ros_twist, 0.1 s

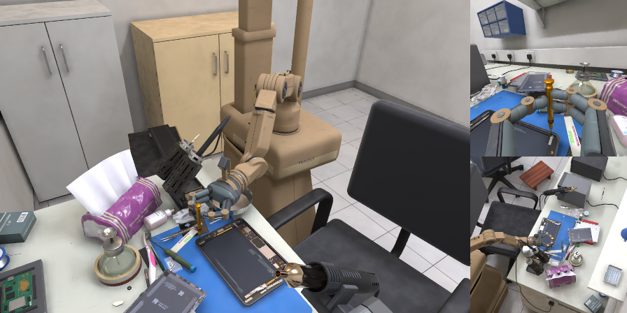R 405 -476 844, 46 -89 1, -89 -46 0, 2, tips 0 -7 107, 10 9 110, -10 9 110. Camera 892 -659 1337, -73 40 -55, 49 87 0

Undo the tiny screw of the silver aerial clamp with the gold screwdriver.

twist: {linear: {x: -0.004, y: 0.002, z: -0.004}, angular: {x: 0.00, y: -0.01, z: 0.54}}
gripper: {position: 0.000}
thumb: {thumb_x: 0.000, thumb_y: 0.000, thumb_z: 0.000}
index: {index_x: 0.000, index_y: 0.000, index_z: 0.000}
middle: {middle_x: 0.000, middle_y: 0.000, middle_z: 0.000}
